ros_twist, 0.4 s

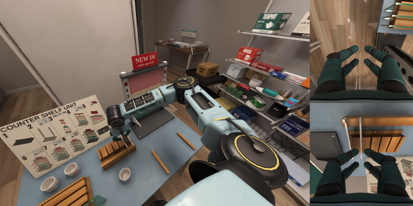R 500 -122 862, 26 -2 -97, 6 100 -1, 11, tips 19 -14 130, 19 14 131, -19 14 131, -19 -14 131. L 205 500 983, 0 0 -100, 0 -100 0, 12, tips 19 15 131, 19 -14 131, -19 -14 131, -19 14 131. Base. Head -40 40. Camera 118 -53 1386, 59 -49 -64, -64 -77 0

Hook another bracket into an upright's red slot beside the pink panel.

right_twist: {linear: {x: -0.001, y: -0.001, z: -0.007}, angular: {x: 0.00, y: 0.00, z: 0.00}}
right_gripper: {position: 0.011}
right_thumb: {thumb_x: 0.000, thumb_y: 0.000, thumb_z: 0.000}
right_index: {index_x: 0.000, index_y: 0.000, index_z: 0.000}
right_middle: {middle_x: 0.000, middle_y: 0.000, middle_z: 0.000}
right_ring: {ring_x: 0.000, ring_y: 0.000, ring_z: 0.000}
left_twist: {linear: {x: 0.000, y: 0.000, z: 0.000}, angular: {x: 0.00, y: 0.00, z: 0.00}}
left_gripper: {position: 0.013}
left_thumb: {thumb_x: 0.000, thumb_y: 0.000, thumb_z: 0.000}
left_index: {index_x: 0.000, index_y: 0.000, index_z: 0.000}
left_middle: {middle_x: 0.000, middle_y: 0.000, middle_z: 0.000}
left_ring: {ring_x: 0.000, ring_y: 0.000, ring_z: 0.000}
cmd_vel: {linear: {x: 0.000, y: 0.000}, angular: {z: 0.000}}
head: {pan: 0.00, tilt: 0.00}
